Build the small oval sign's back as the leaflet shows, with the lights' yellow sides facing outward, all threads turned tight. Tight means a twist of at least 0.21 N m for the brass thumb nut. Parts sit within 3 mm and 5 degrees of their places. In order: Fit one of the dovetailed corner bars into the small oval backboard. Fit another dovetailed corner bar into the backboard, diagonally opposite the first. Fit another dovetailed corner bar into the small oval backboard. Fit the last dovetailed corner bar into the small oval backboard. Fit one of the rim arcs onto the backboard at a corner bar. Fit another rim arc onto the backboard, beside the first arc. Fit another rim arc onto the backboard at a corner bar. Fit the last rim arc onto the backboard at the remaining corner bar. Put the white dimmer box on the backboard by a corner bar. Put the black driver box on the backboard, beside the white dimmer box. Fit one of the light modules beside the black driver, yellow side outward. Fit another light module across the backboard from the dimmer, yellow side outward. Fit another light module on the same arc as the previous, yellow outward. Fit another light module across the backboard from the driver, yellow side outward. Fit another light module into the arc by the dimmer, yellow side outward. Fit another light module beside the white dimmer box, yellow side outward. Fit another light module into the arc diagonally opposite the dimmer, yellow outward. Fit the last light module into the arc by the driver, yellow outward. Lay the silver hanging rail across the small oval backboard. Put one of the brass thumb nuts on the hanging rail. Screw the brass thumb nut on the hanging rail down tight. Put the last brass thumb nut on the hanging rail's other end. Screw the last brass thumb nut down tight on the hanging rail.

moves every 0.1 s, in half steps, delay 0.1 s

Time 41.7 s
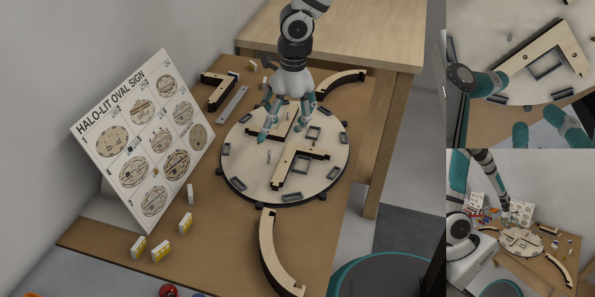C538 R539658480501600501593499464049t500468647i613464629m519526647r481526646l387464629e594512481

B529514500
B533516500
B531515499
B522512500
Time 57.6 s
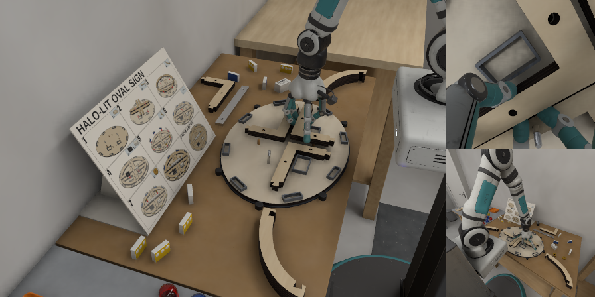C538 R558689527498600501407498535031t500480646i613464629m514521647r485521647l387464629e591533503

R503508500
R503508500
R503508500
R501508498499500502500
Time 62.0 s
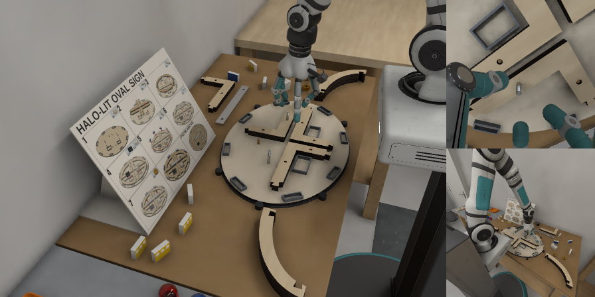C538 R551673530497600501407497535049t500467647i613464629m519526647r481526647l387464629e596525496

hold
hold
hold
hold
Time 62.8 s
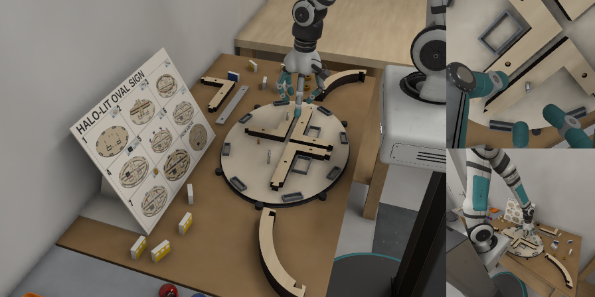C538 R554669532498600501417498555049t500467647i613464629m519526647r481526647l387464629e600523494

R466500579498580496500
R453500578498586496500
R448500572500588497500
R449498567500588497500
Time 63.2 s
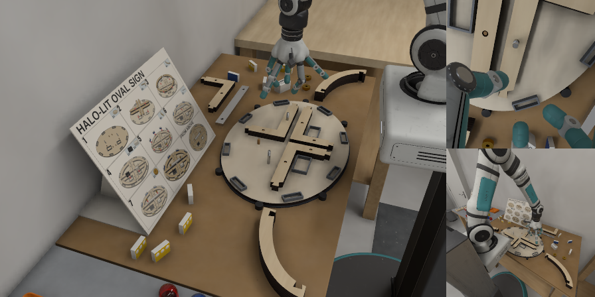C538 R544669549501600500465501594049t500467647i613464629m519526647r481526647l387464629e592528504

R452498564503590497500
R452498564503590497500
R453500563503590497500
R455500561503590497500
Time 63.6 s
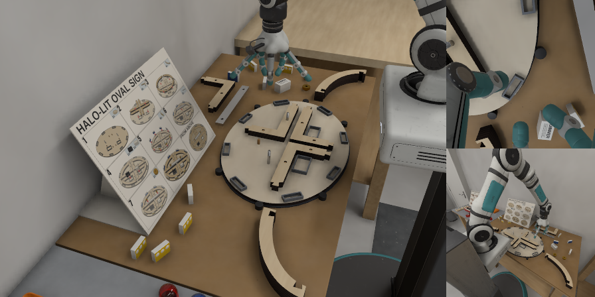C538 R534669563503600499531500595049t500467647i613464629m519526647r481526647l387464629e584535513

R453498560503590497500
R450498560504592498500
R448498560505590497500
R445498561505590497500
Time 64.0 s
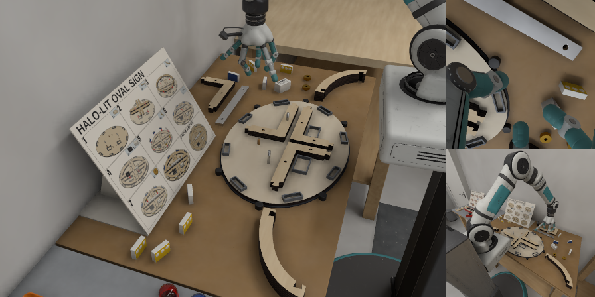C538 R523669576506600498584496554049t500467647i613464629m519526647r481526647l387464629e577544521

R439498561505588497500
R438504560505586497500
R440528548507582495500
R450554533507574495500
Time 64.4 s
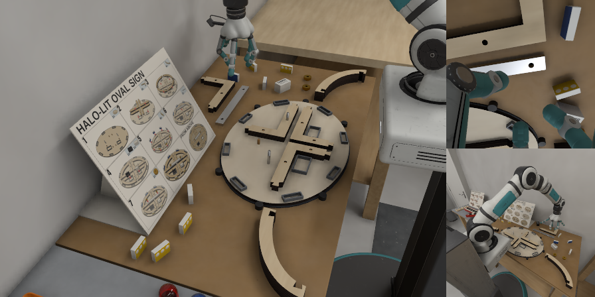C538 R509671589508600498599492493049t500467647i613464629m519526647r481526647l387464629e568558528

R467570517504554498500
R485572508503536500500
R497560503503518500500
R500544500
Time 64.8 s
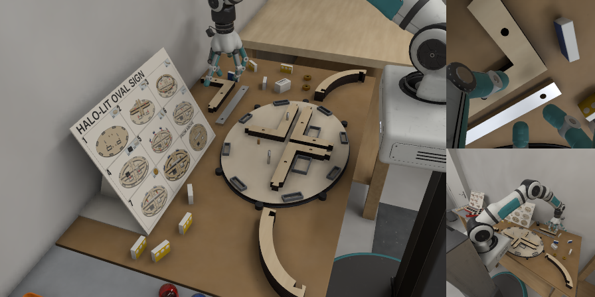C538 R505686592509600497593490464049t500467647i613464629m519526647r481526647l387464629e562572533

R501522498502500501500
R501506498
hold
hold
hold
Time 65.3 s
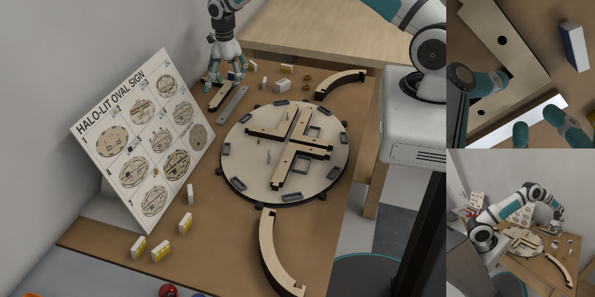C538 R504689592509600497593491463049t500467647i613464629m519526647r481526647l387464629e562573533

hold
R503498497
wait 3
R503506497
R501514496502500501500
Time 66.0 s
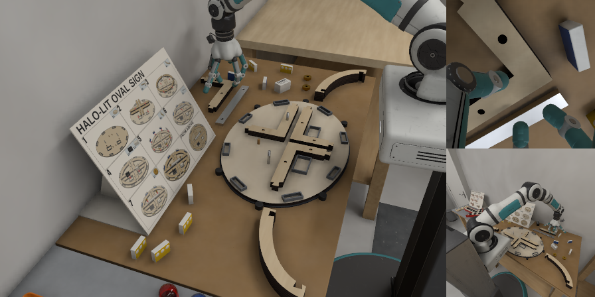C538 R504690592509600497593491463049t500467647i613464629m519526647r481526647l387464629e562573533

R500520497
R501518498
R503516500
R503510503
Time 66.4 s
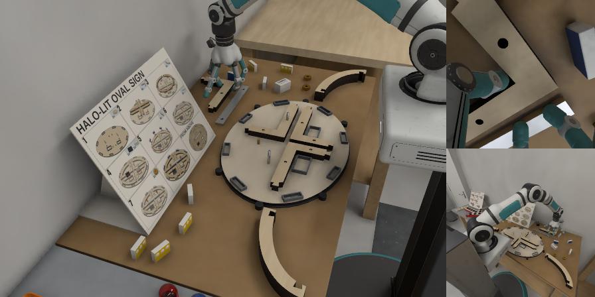C538 R504694591508600498593491463049t500467647i613464629m519526647r481526647l387464629e561575534

R502504513
R504500522
R504498517
R503496505
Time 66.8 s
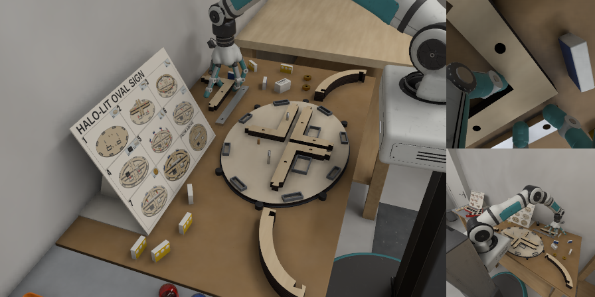C538 R505695595508600498593491463049t500468647i613464629m519526647r481526647l387464629e561578536

R500488497
R501480496
R501472496
R501468498
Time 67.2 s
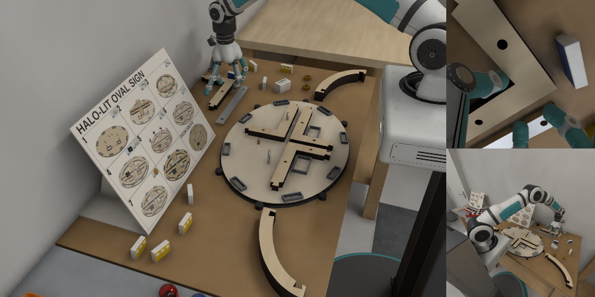C538 R505692595508600498593492463049t500467647i613464629m519526647r481526647l387464629e562576535

R501478498
R503492497
hold
hold
R495486485500500503500
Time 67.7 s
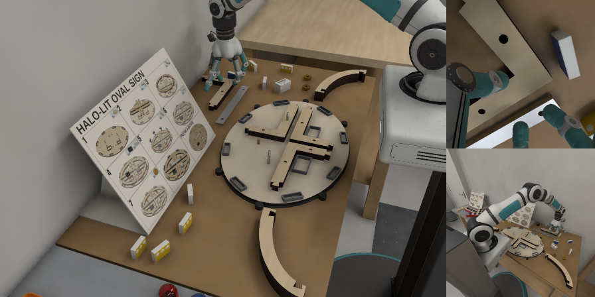C538 R505689595508600498593492463049t500467647i613464629m519526647r481526647l387464629e562574534

R488478468
R479480448502500507500
R474492438503500508500
R476498439502500507500
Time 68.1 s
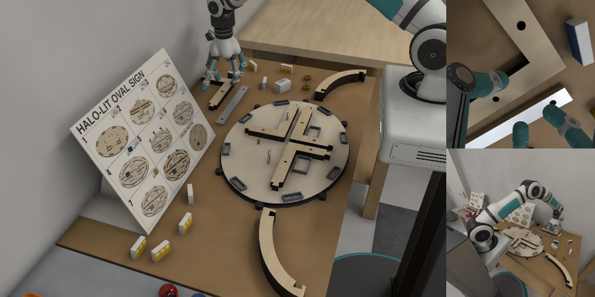C538 R501686587505600499593495463049t500467647i613464629m519526647r481526647l387464629e562567529

R479506448500500506500
R485512463500500506500
R491516477
R498510487
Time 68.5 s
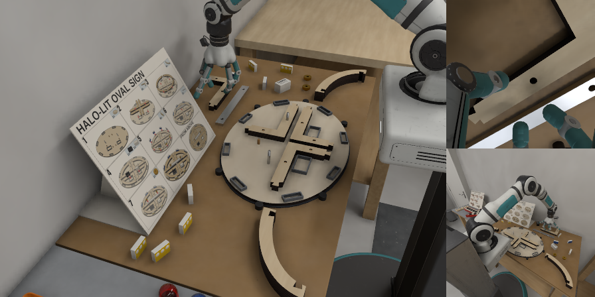C538 R497688577501600500593499463049t500467647i613464629m519526647r481526647l387464629e560565525

hold
hold
hold
R502506501
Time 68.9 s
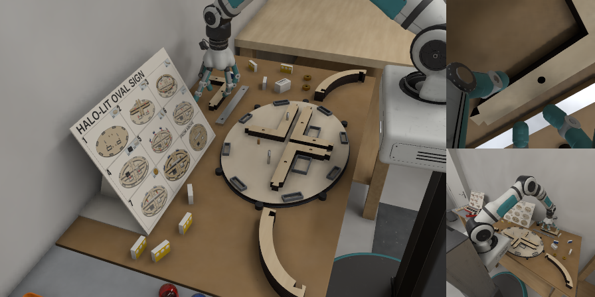C538 R496689576501600500593499463049t500467647i613464629m519526647r481526647l387464629e560565525

R502516501500500503500
R502522501
R502520501
R503514500
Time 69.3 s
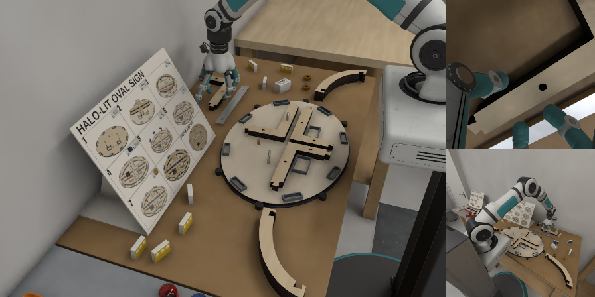C538 R496694577500600500593500463049t500467647i613464629m519526647r481526647l387464629e559567526

R501510498
R501504498
hold
hold
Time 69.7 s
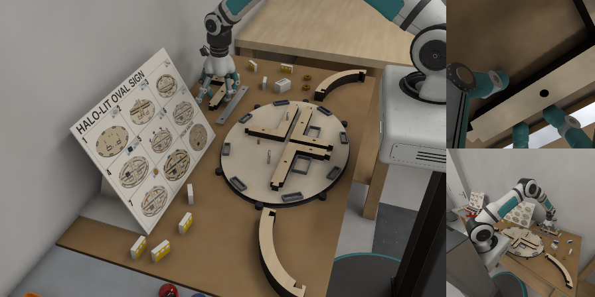C538 R496695576499600500593500463049t500467647i613464629m519526647r481526647l387464629e559568527

Rt500514500m495493500r505493500
hold
hold
Rt500505499
Rt500507498m498496499r503496499
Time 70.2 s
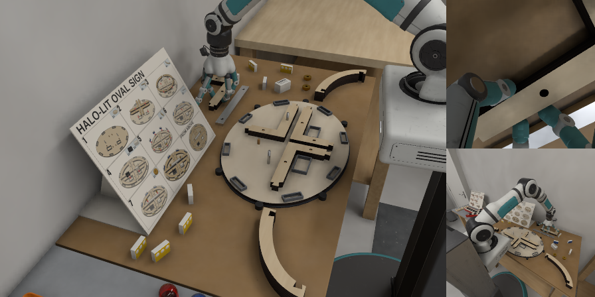C538 R496695576499600500593501463033t500479648i613464629m515522648r485522648l387464629e559568527

Rt500509497m497495498r504494498
Rt500512496m496493497r504493497
Rt500513494m495492495r505491495
Rt500514492m495490494r505490494
Rt500515491m495489494r504489494
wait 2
R503476500
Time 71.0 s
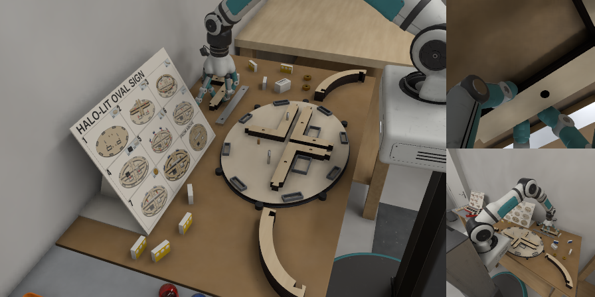C538 R496695576499600500593501464031t500481647i613464629m515522647r486522647l387464629e559568527

R504452501
R510424504
R522410511500496500500
R547424528501480498500
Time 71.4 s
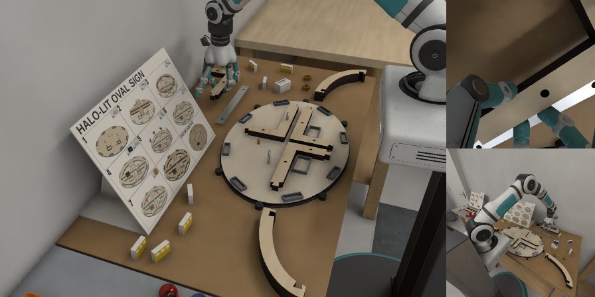C538 R498681578499600500594501465031t500481647i613464629m515522647r486522646l387464629e563559524

R574456537501462498500
R583482524500444500500
R580492503500432500500
R569496478501426498500
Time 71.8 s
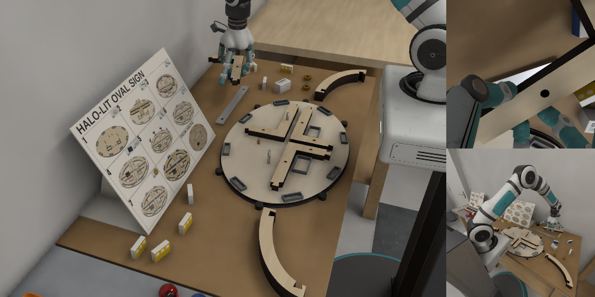C538 R515676583499600500600501503031t500481647i613464629m515522647r486521646l387464629e573551525

R558498460501424498500
R548498451501422498500
R542498449501422498500
R538498451500422500500
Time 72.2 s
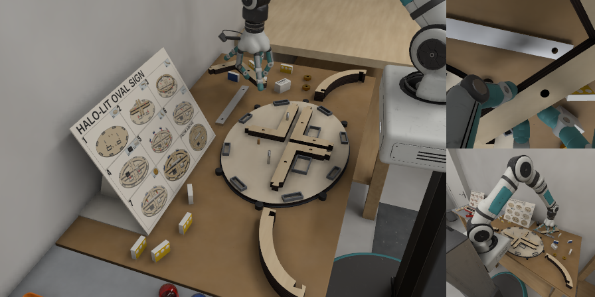C538 R525676573500600501582500557031t500481647i613464629m515522647r486521646l387464629e578543520

R535498451500422500500
R532496451500422500500
R531496452500422500500
R529498454500424500500
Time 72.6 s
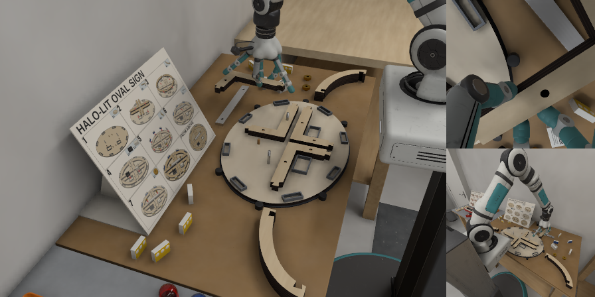C538 R532675563499600501537500593031t500481647i613464629m515522647r486521646l387464629e582537514

R528498453501424498500
R527498454501422498500
R527498454498422499500
R524498454498422499500
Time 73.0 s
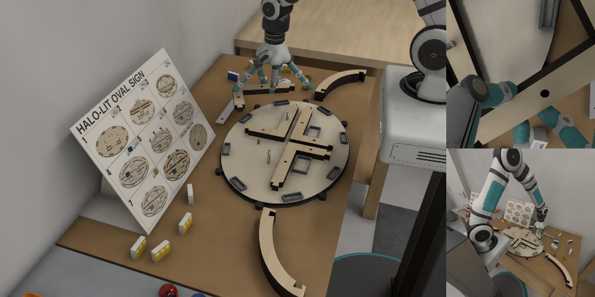C538 R538676553499600501480499598031t500481647i613464629m515522647r486521646l387464629e585533509

R524498454500422500500
R524498454500422500500
R522498456500422500500
R522498456500422500500
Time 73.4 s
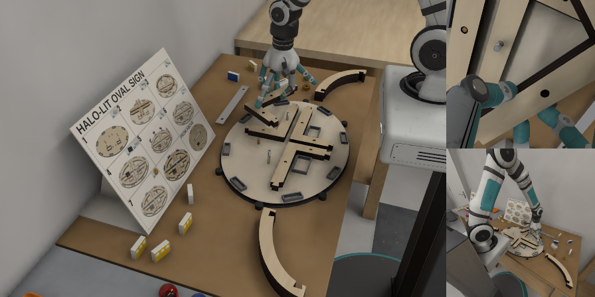C538 R542675543499600501429499570031t500481647i613464629m515522647r486521646l387464629e588530504

R522498456498424499500
R522498456498424499500
R521498455500422500500
R521498455500422500500
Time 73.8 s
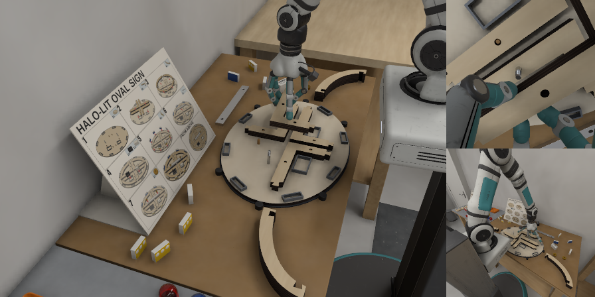C538 R546675534499600501402499520031t500481647i613464629m515522647r486521646l387464629e591527500

R519498453498422499500
R519498453500422500500
R517498453500422500500
R511498454500422500500
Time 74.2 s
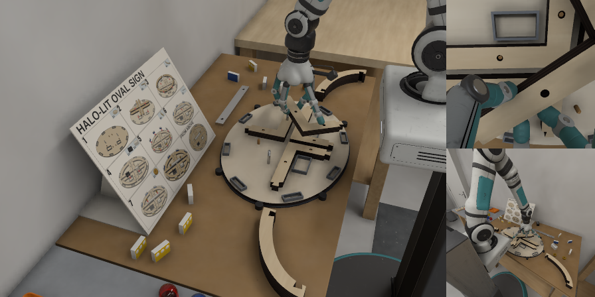C538 R550675523499600501408500462031t500481647i613464629m515522647r486521646l387464629e594525494

R504498456498422499500
R494498461498422499500
R485498463500422500500
R482500460499422502500
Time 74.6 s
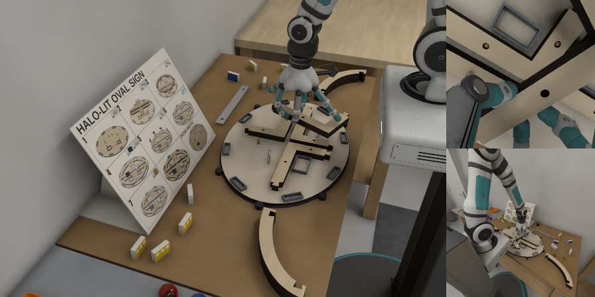C538 R549675514500600500444500417031t500481647i613464629m515522647r486521646l387464629e594524491

R481500455497422500500
R482498447498424499500
R480498443500424500500
R482498442500422500500
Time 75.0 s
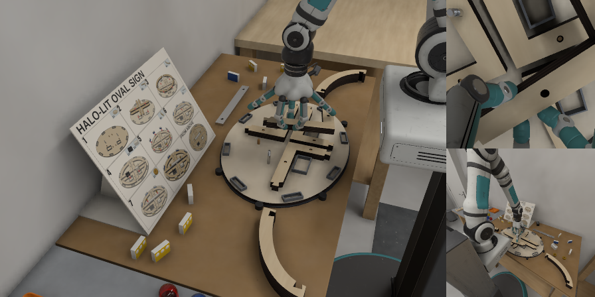C538 R544675503500600500499500400031t500481647i613464629m515522647r486521646l387464629e592524487

R485498442500422500500
R488498444499424502500
R489498448499424502500
R478498455500426500500
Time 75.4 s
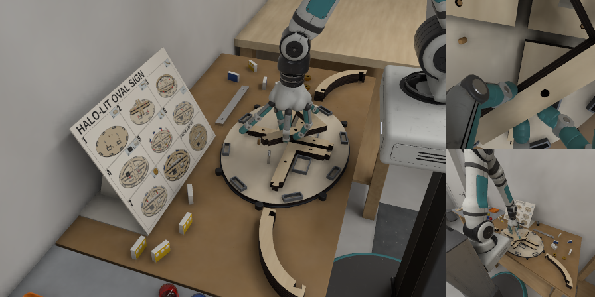C538 R541675491500600500554500416031t500481647i613464629m515522647r486521646l387464629e591524482

R463498460500428500500
R451500465498434499500
R448504468498442499500
R459514477499458502500
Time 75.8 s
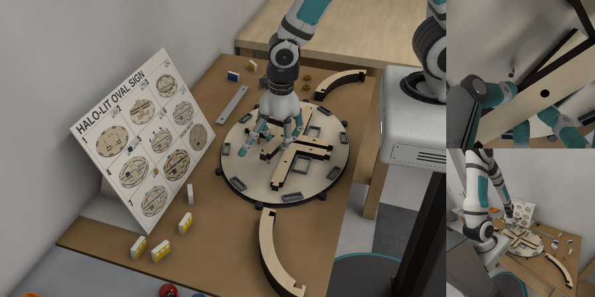C538 R531676483501600500588500452031t500481647i613464629m515521647r486521646l387464629e584527479

R475522486499474502500
R490514494500488500500
hold
R503498503500500503500
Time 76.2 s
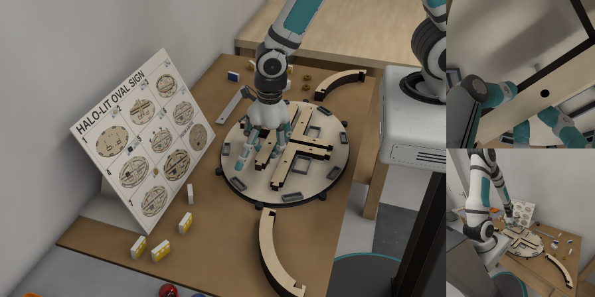C538 R527679480501600500593499464031t500481647i613464629m515522647r486521646l387464629e579529478

hold
hold
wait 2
R503498503
R503498505
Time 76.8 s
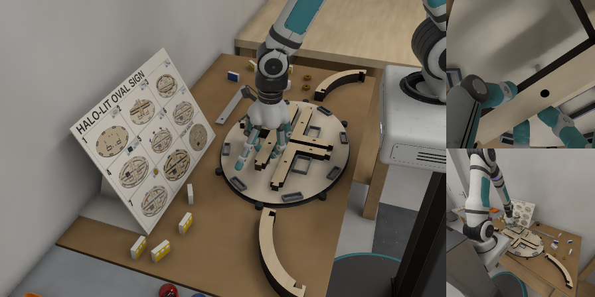C538 R527679481500600500593500464031t500481647i613464629m515522647r486521646l387464629e580529479

hold
hold
hold
R503500500503498500500
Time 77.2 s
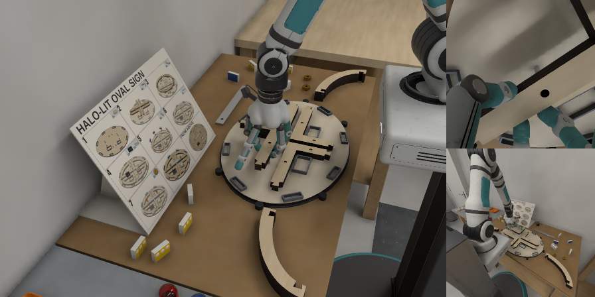C538 R527679481500600500593500464031t500481647i613464629m515522647r486521646l387464629e580529479

R504504498507498501500
R504506498507498501500
R504508498504500501500
R503510500
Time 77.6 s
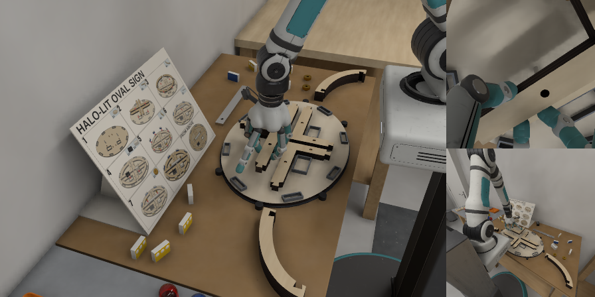C538 R527681481499600504593502465031t500481647i613464629m515522647r486521646l387464629e578530477

R503510503
R503508503
R502508501
R502510501
